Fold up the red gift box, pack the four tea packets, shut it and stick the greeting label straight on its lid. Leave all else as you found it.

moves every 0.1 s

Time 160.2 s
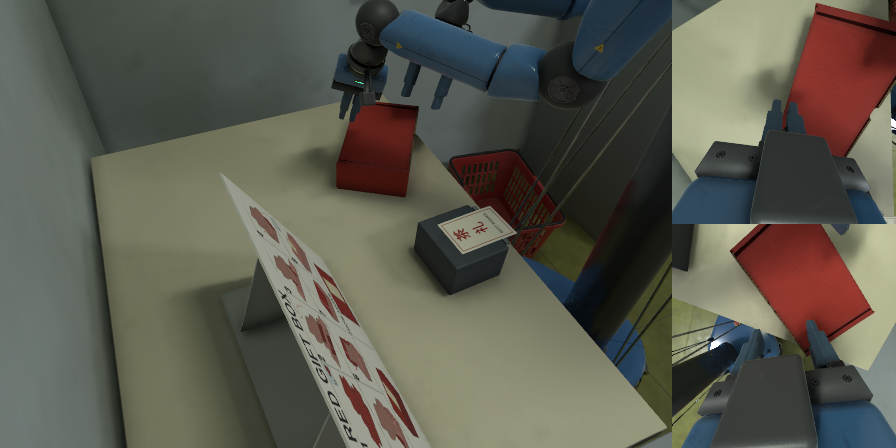C546 R550654489471591471425497566062e646605513 L511655475475594522596527492012e593602420

R531478542500540497500 L519471469492486530505
R532478543500541497500 L520469468492486531500
R533478544500542497500 L521467468492485532505
R533478544501542497500 L522466467492485532500
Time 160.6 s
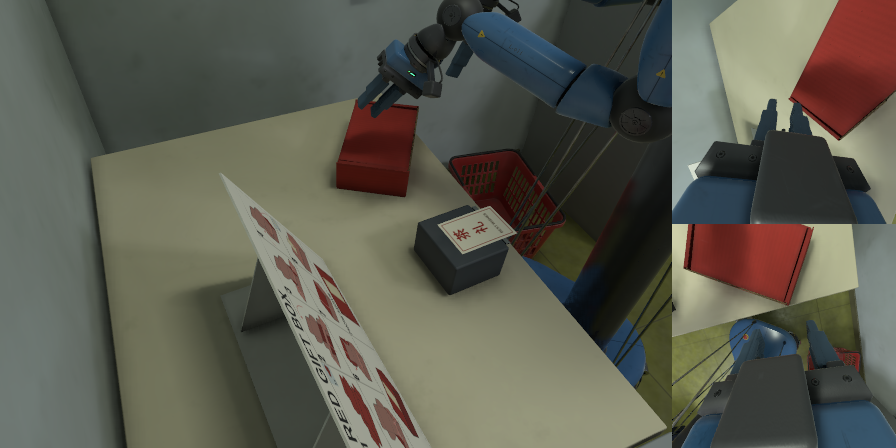C546 R564644508464593491477501597062e664601511 L520642461433574501574567506022e615606404

R530480539501537497500 L522465468492486532506
R523485529500527498500 L522465468492486532500
R514491518500517499500 L520469472493488528500
R505496508501508499500 L516476479495491522500
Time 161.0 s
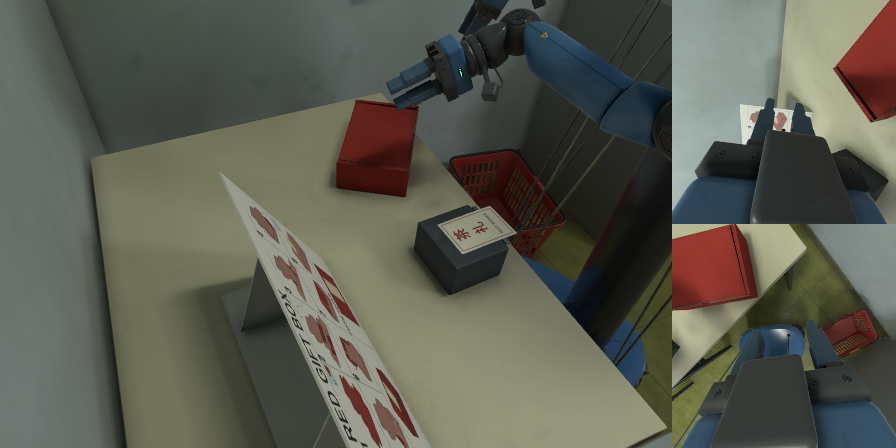C546 R574638520465594506520501598062e672598507 L530627448410537479536593508028e622604391

L510485487496494514500
L504494495498497506500
L501498499499499502503
hold
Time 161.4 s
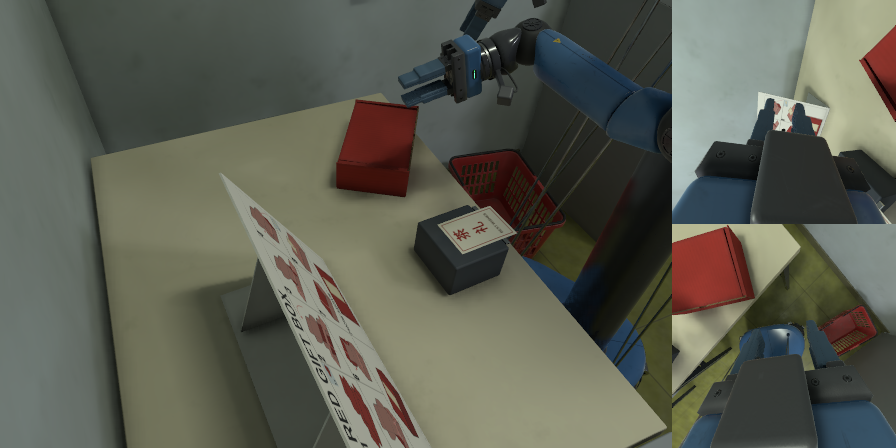C546 R574637521466594508522500598062e672598508 L532623444407524473523597507028e622603388

L500500500500500500500
R500500500
hold
hold
B496500501
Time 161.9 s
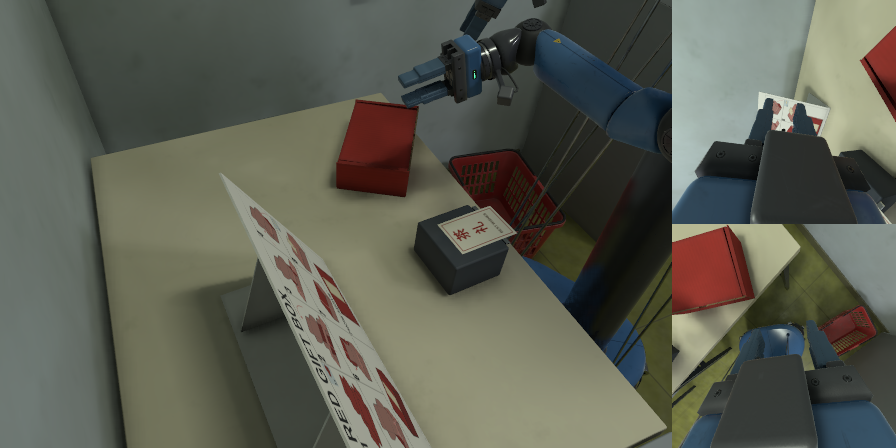C546 R574637521466594508522500598062e672598508 L532623444407524473523597507031e622604389

B487501505
L502500500 B474501510
B462501515
B451502520
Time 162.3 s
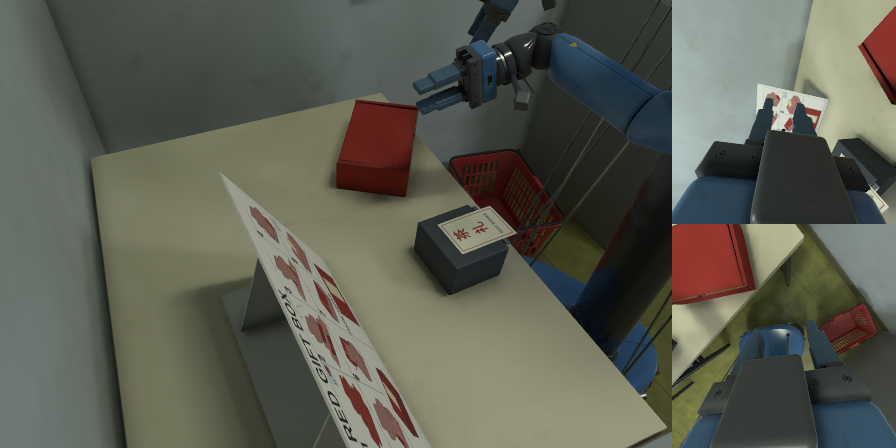C546 R581638517467594507519500598062e680598506 L541624439408525470524597507031e634604386

B443502523
B440502524
B441502524
B445502522
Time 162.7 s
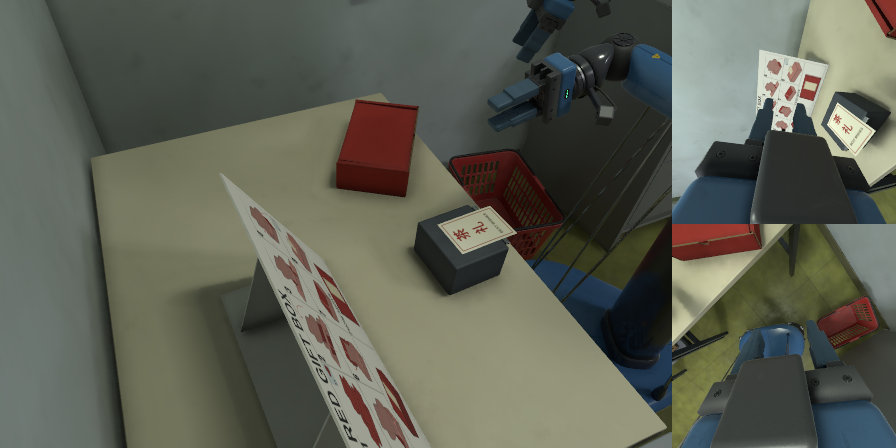C546 R604637505465594504512500599062e702598503 L570623425410524464522597509031e664604379

B453501519
B463501515
B476501511
R497501501 B489501505
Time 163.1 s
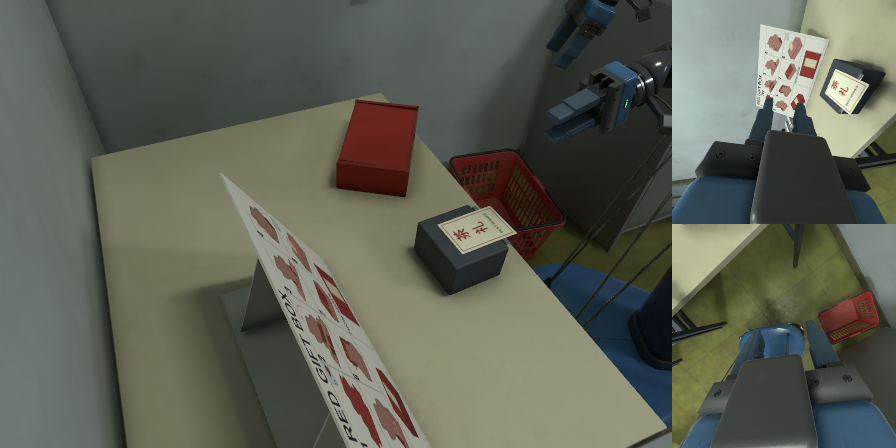C546 R619637500465594503507500600062e716598501 L589622417412524459521597510031e685603376

hold
hold
hold
hold
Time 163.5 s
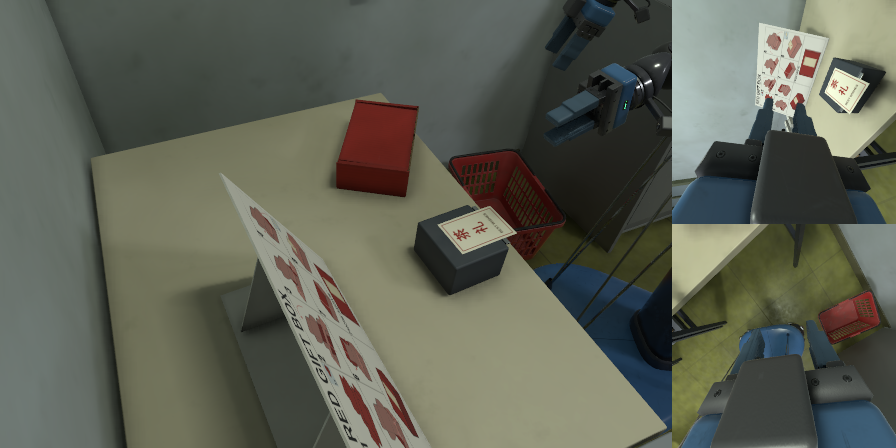C546 R617638500466594503507500600062e716598501 L587623417412524459522597510031e685604376

hold
B500500500
R501502500 L501502500
R498508500e500508500 L498508500e500507500
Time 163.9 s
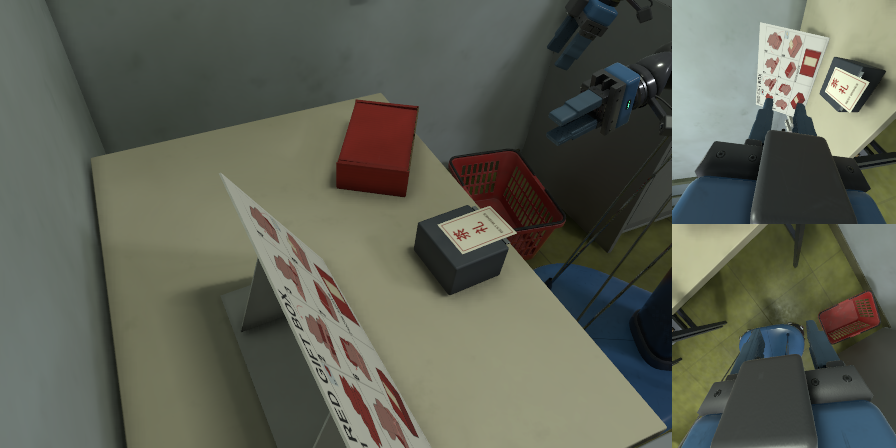C546 R618638500465594503507500600062e716598501 L588623417412524459522597510031e685604376

R497514500e500515500 L497514500e500515500
R499518500e500520500 L499519500e500519500
R501522500e501520500 L501523500e500520500
R502524500e501520500 L502524500e500521500
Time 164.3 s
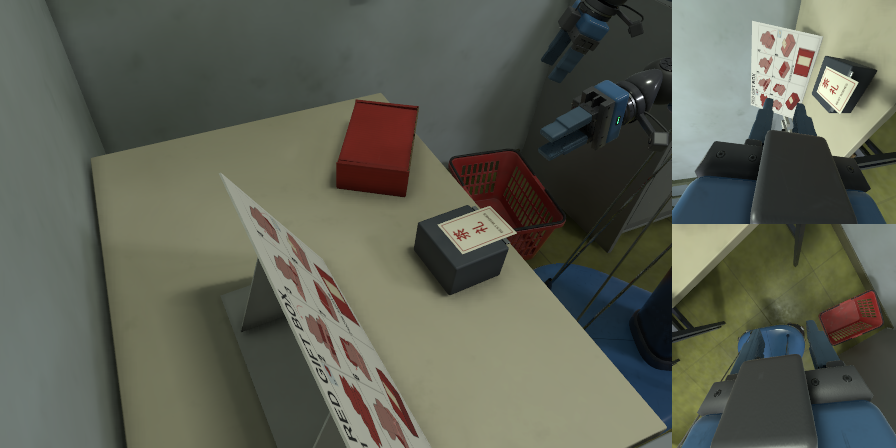C546 R617646500466594503507500600062e716606501 L587632417412524459522597510031e685611376

R501523500e501520500 L501522500e500521500
R500521500e500520500 L500521500e500521500
R499520500e500520500 L499520500e500520500
R499519500e500520500 L499519500e500520500
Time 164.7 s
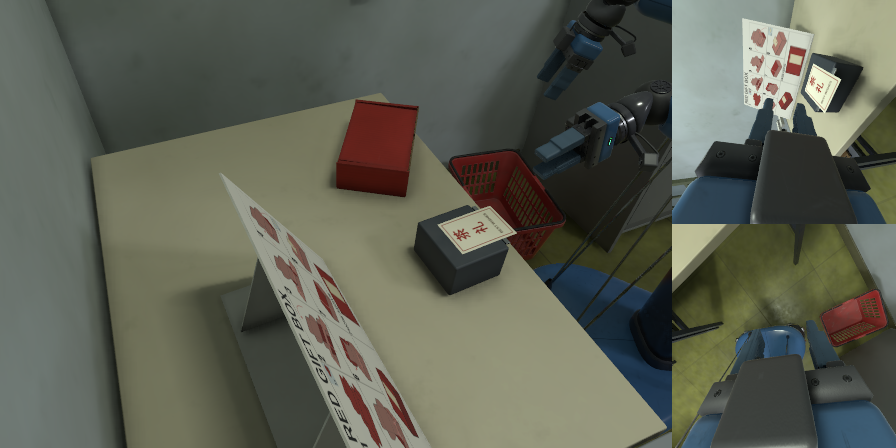C546 R618656500466594503507500600062e717615501 L588642417412524459522597510031e685620376

R500519500e500520500 L500519500e500520500
R500520500e500520500 L501519500e500520500
R500520500e500520500 L501519500e500520500
R500519500e500520500 L500519500e500520500
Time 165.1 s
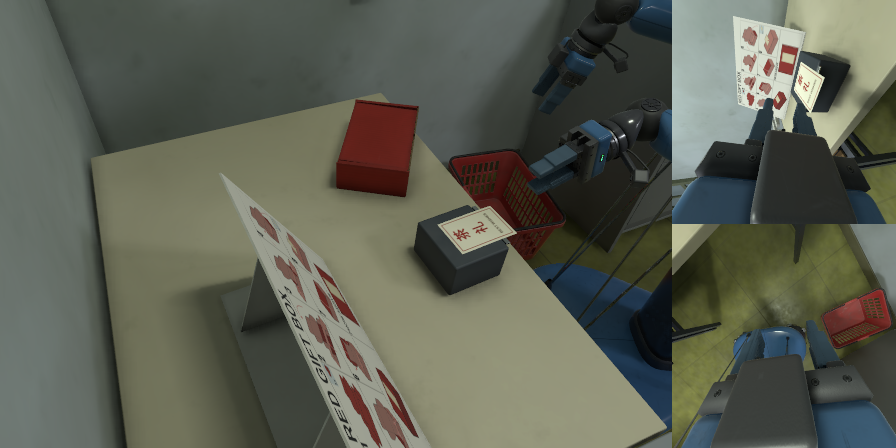C546 R618665500465594503507500600062e717624501 L588650417412524459522597510031e685629376

R500520500e500520500 L500520500e500520500
R500520500e500520500 L500520500e500520500
R500519500e500520500 L500520500e500520500
R500518500e500520500 L500519500e500520500
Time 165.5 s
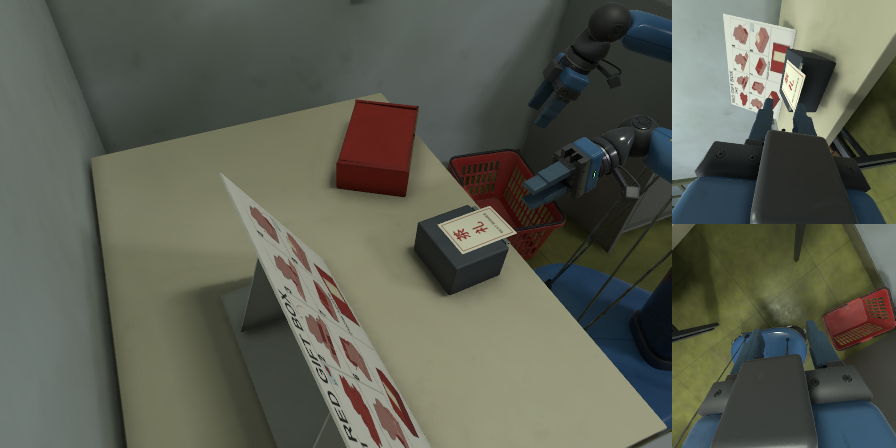C546 R618674500466594503507500600062e717633501 L588659417412524459522597510031e685638376

R500517500e500520500 L500517500e500520500
R500513500e499520500 L500513500e500520500
R500507500e499513500 L500507500e500512500
hold
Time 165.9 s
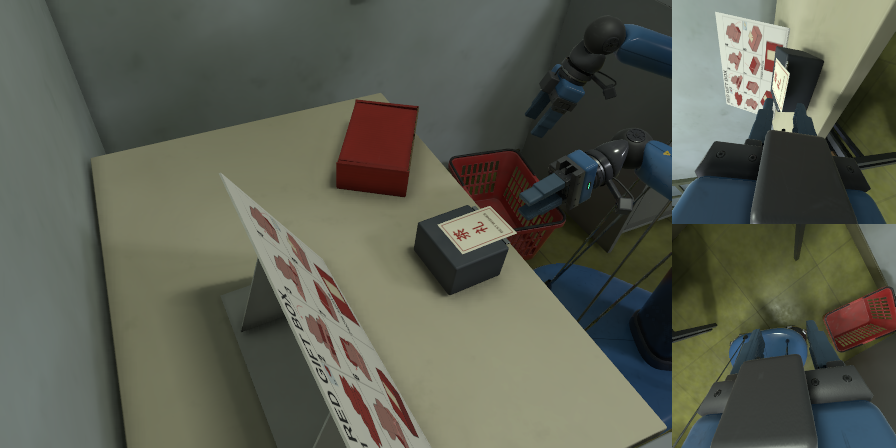C546 R618679500466594503507500600062e716640501 L588665417412524459522597510031e685646376

L500500500
hold
hold
L490502496500500500496
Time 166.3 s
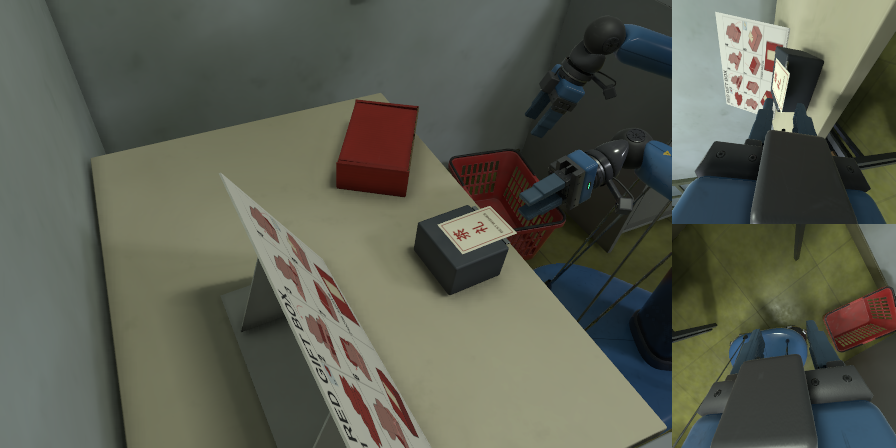C546 R618679500466594503507500600062e716640501 L587665417412524459522597510031e685645376

L480504492500500500495
L477506490500499500500
L478506490
L482505492
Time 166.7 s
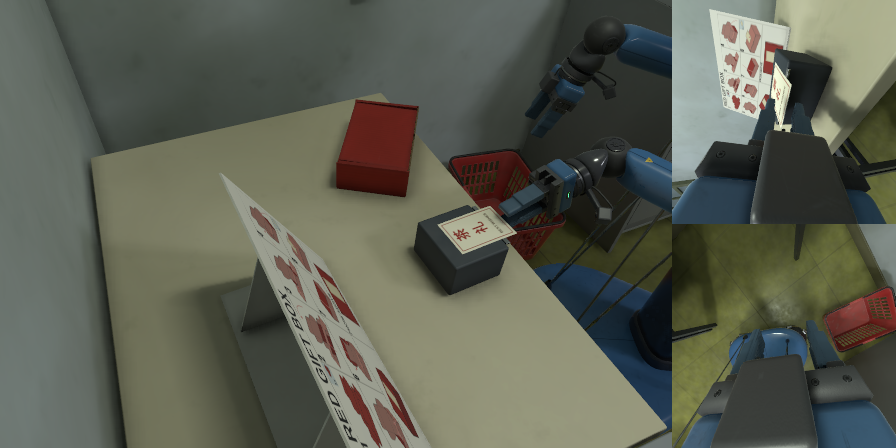C546 R618679500466594503507500600062e716640501 L577667413412524458522597510026e685646380

L488503494
L494502496
L498500499
hold
L500500500500500500474
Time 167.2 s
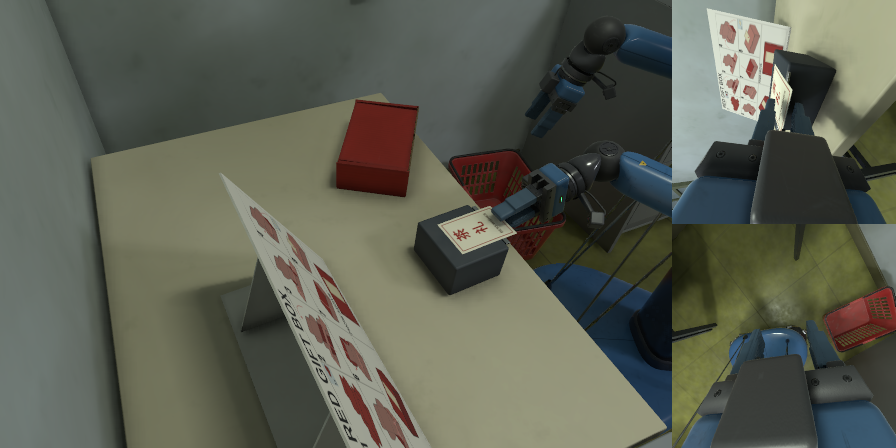C546 R618679500466594503507500600062e716640501 L575668412412524458522597510026e684646382

L500500500
hold
hold
hold
